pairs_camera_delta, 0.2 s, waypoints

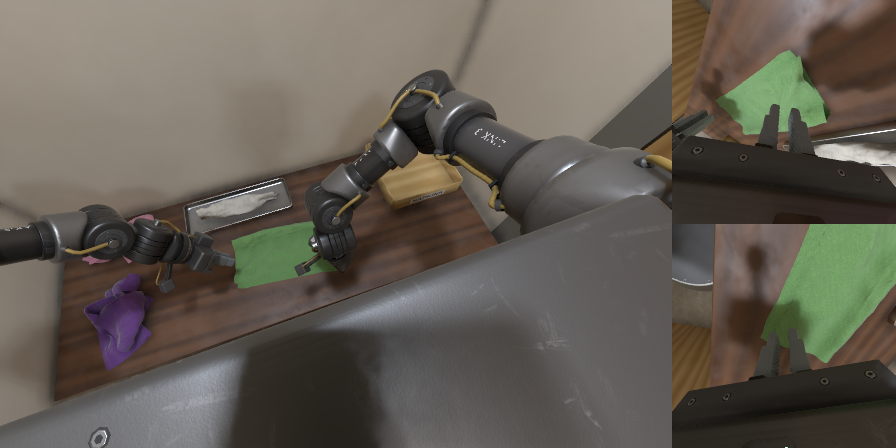R -16 91 792, -6 30 95, -76 -63 15, 14. L -282 92 762, 45 28 85, -74 -40 53, 14. Base. Camera 821, 0 -46 -89

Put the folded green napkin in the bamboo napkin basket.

R: position x=-10 y=+2 z=-2 rotation rx=-0.7 ry=-1.5 rz=-6.5 | L: position x=+8 y=-9 z=+1 rotation rx=+4.0 ry=+0.8 rz=+8.0 | base forward=+0 left=+0 turn_left=+0.0
